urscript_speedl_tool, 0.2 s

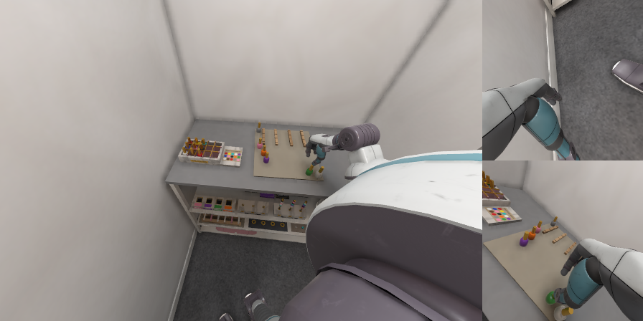R 333 561 510, 0 100 0, -20 0 98, 18, tips 21 31 153, 23 85 155, 9 54 93. L -334 1268 -233, 4 84 -53, 37 -51 -78, 119, tips 22 14 152, 30 -130 154, 6 -130 154. Base. Head -32 49. Camera 1540, 0 75 66, 100 0 0

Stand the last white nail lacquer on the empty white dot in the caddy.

speedl(in_tool([-0.186, -0.077, 0.045, -0.01, -0.01, 0.23]), a=5) # right
rq_move(217) # right
set_thumb([0.000, 0.000, 0.000]) # right
set_index([0.000, 0.000, 0.000]) # right
set_middle([0.000, 0.000, 0.000]) # right
speedl(in_tool([0.000, 0.000, 0.000, 0.00, 0.00, 0.00]), a=5) # left
rq_move(0) # left
set_thumb([0.000, 0.000, 0.000]) # left
set_index([0.000, 0.000, 0.000]) # left
set_middle([0.000, 0.000, 0.000]) # left
set_base([0.000, 0.000, 0.00])
set_head([0.00, 0.00])
